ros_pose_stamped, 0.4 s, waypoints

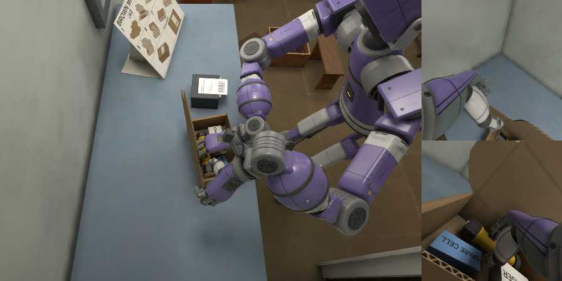R 563 78 29, 34 -13 -93, 94 3 34, 45, tips 15 16 125, 21 77 125, 4 77 125, -13 77 122. L 602 243 260, 25 -56 -79, -57 -75 35, 63, tips 15 -8 124, 21 -86 126, 4 -86 125, -13 -87 121. Base. Camera 660 484 948, -12 -44 -89, -98 19 4
right_pose: {position: {x: 0.5632, y: 0.0778, z: 0.0292}, orientation: {x: 0.691, y: 0.699, z: 0.076, w: 0.169}}
right_gripper: {position: 0.0453}
right_thumb: {thumb_x: 0.0149, thumb_y: 0.0165, thumb_z: 0.1248}
right_index: {index_x: 0.0212, index_y: 0.0767, index_z: 0.1253}
right_middle: {middle_x: 0.0036, middle_y: 0.0768, middle_z: 0.1253}
right_ring: {ring_x: -0.0128, ring_y: 0.0774, ring_z: 0.1219}
left_pose: {position: {x: 0.6023, y: 0.2425, z: 0.2599}, orientation: {x: 0.911, y: -0.253, z: 0.208, w: 0.250}}
left_gripper: {position: 0.0630}
left_thumb: {thumb_x: 0.0151, thumb_y: -0.0078, thumb_z: 0.1242}
left_index: {index_x: 0.0211, index_y: -0.0858, index_z: 0.1255}
left_middle: {middle_x: 0.0041, middle_y: -0.0859, middle_z: 0.1251}
left_ring: {ring_x: -0.0126, ring_y: -0.0865, ring_z: 0.1213}
base: {forward: 0.0000, left: 0.0000, turn_left: 0.000}

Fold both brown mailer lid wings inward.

right_pose: {position: {x: 0.5618, y: 0.0777, z: 0.0524}, orientation: {x: 0.691, y: 0.699, z: 0.076, w: 0.169}}
right_gripper: {position: 0.0457}
right_thumb: {thumb_x: 0.0149, thumb_y: 0.0165, thumb_z: 0.1238}
right_index: {index_x: 0.0212, index_y: 0.0768, index_z: 0.1253}
right_middle: {middle_x: 0.0036, middle_y: 0.0770, middle_z: 0.1253}
right_ring: {ring_x: -0.0128, ring_y: 0.0777, ring_z: 0.1219}
left_pose: {position: {x: 0.6024, y: 0.2425, z: 0.2598}, orientation: {x: 0.911, y: -0.253, z: 0.209, w: 0.250}}
left_gripper: {position: 0.0629}
left_thumb: {thumb_x: 0.0152, thumb_y: -0.0075, thumb_z: 0.1245}
left_index: {index_x: 0.0210, index_y: -0.0855, index_z: 0.1255}
left_middle: {middle_x: 0.0041, middle_y: -0.0861, middle_z: 0.1251}
left_ring: {ring_x: -0.0126, ring_y: -0.0862, ring_z: 0.1213}
base: {forward: -0.0001, left: 0.0001, turn_left: 0.000}
